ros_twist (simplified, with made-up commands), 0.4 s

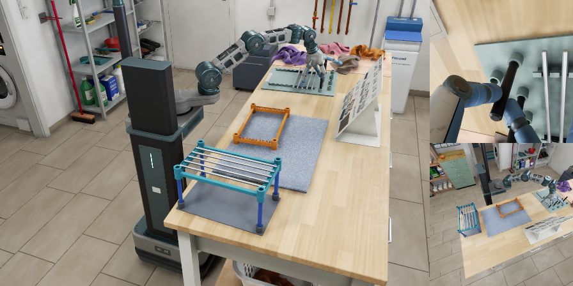R 548 -622 985, 26 -33 -91, 79 62 0, 7, tips 0 -12 156, 117 0 144, 0 13 157, -115 0 146. Base. Camera -1407 -882 1812, 76 35 -55, 40 -92 -4

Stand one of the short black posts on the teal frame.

twist: {linear: {x: -0.062, y: 0.008, z: 0.092}, angular: {x: 0.01, y: -0.02, z: -0.11}}
gripper: {position: 0.000}
thumb: {thumb_x: 0.000, thumb_y: 0.000, thumb_z: 0.000}
index: {index_x: -0.021, index_y: 0.000, index_z: 0.013}
middle: {middle_x: 0.000, middle_y: 0.000, middle_z: 0.000}
ring: {ring_x: 0.021, ring_y: 0.000, ring_z: 0.014}
cmd_vel: {linear: {x: 0.000, y: 0.000}, angular: {z: 0.000}}
